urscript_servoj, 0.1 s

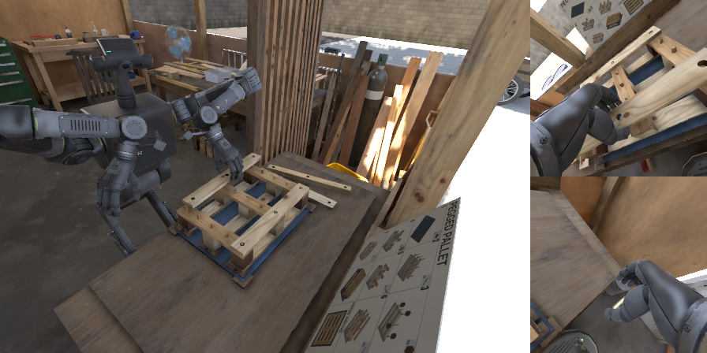R joints 145 39 -118 131 -76 104 -34, 346 -226 211, 0 0 -100, 37 -93 0, 62, tips 15 8 125, 21 85 126, 4 85 126, -12 85 122, -27 88 109. L joints 129 40 -110 133 72 -77 98, 408 116 166, 2 -2 -100, -100 -6 -2, 45, tips 15 -18 124, 21 -77 125, 4 -78 125, -13 -78 122, -28 -74 109. Torso joints 247. Base. Camera 980 -443 726, -47 67 -58, 80 60 5
servoj([2.5357, 0.6777, -2.0574, 2.2805, -1.3278, 1.8123, -0.5956]) # right
rq_move(90) # right
set_thumb([0.015, 0.008, 0.125]) # right
set_index([0.021, 0.085, 0.126]) # right
set_middle([0.004, 0.085, 0.126]) # right
set_ring([-0.012, 0.085, 0.122]) # right
set_little([-0.027, 0.088, 0.109]) # right
servoj([2.2494, 0.7049, -1.9165, 2.3129, 1.2645, -1.3447, 1.7111]) # left
rq_move(136) # left
set_thumb([0.015, -0.018, 0.124]) # left
set_index([0.021, -0.077, 0.125]) # left
set_middle([0.004, -0.078, 0.125]) # left
set_ring([-0.013, -0.078, 0.122]) # left
set_little([-0.028, -0.074, 0.109]) # left
set_torso([0.247])
set_base([0.000, 0.000, 0.0000])

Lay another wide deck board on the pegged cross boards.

servoj([2.5348, 0.6777, -2.0581, 2.2808, -1.3285, 1.8115, -0.5952]) # right
rq_move(89) # right
set_middle([0.004, 0.086, 0.126]) # right
servoj([2.2218, 0.6847, -1.9110, 2.3388, 1.2299, -1.3134, 1.7010]) # left
rq_move(176) # left
set_thumb([0.016, -0.043, 0.118]) # left
set_index([0.021, -0.064, 0.123]) # left
set_middle([0.004, -0.072, 0.124]) # left
set_ring([-0.012, -0.074, 0.122]) # left
set_base([0.000, 0.000, -0.0002])
